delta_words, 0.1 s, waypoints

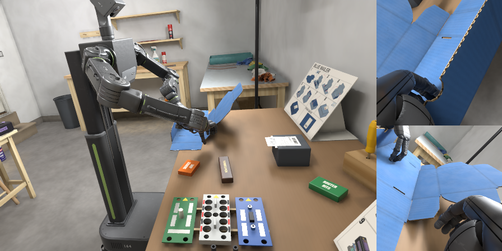R 37 442 937, 12 95 27, 38 -30 87, 47, tips 13 9 105, 17 68 106, 3 69 105, -10 69 102, -23 70 92. L -83 481 1232, -8 100 5, -85 -10 52, 70, tips 13 -1 105, 17 -81 106, 3 -85 104, -10 -77 102, -24 -78 90. Base. Camera 1360, -4 38 93, 100 10 0

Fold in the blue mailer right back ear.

R right 32 down 27 away 31 tipaway 3 cw 1 tipright 1 close 8t500504500i500497500m500498500r500498500l500500500 L left 2 down 10 away 1 tipaway 1 tipleft 2 open 1t500502500i501499500m500503502r500499500 B500501500
